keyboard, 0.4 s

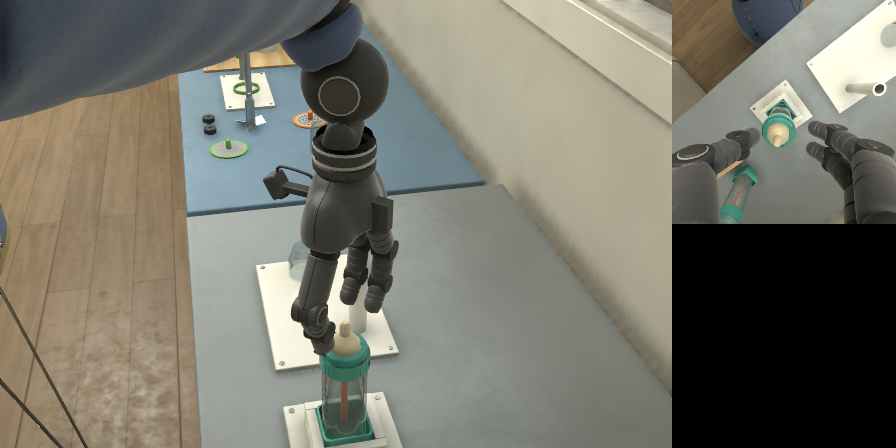R 8 507 602, 0 100 0, 49 0 87, 61, tips 0 -42 176, 15 41 178, -15 41 178. Camera 699, 0 55 84, 100 0 0

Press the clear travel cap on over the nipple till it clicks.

> a13 f4 w79 z7
